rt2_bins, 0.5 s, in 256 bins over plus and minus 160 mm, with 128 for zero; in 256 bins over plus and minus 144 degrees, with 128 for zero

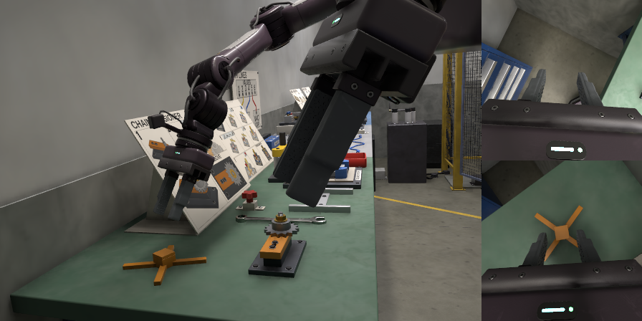R 573 -90 102, 42 31 -85, 60 -80 1, 45. L 412 351 253, 50 0 -87, 0 -100 0, 48. Base. Camera 468 627 319, -5 -98 -18, -99 7 -8

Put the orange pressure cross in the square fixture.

0 134 137 102 129 128 132 151 128 128 128 128 128 128 144 128 128 128
